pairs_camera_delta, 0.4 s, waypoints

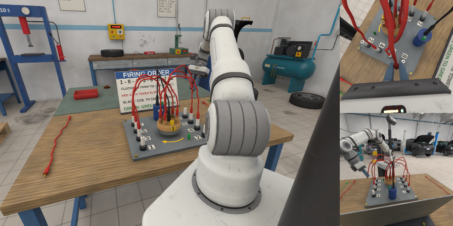R 130 -143 984, -30 95 8, -77 -29 57, 13. Base. Camera 475, 0 -91 -40

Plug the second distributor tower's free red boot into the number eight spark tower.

position x=-28 y=+46 z=+38 rotation rx=-11.4 ry=+4.5 rz=+11.6 grip=-13 | base forward=+0 left=+0 turn_left=+0.0
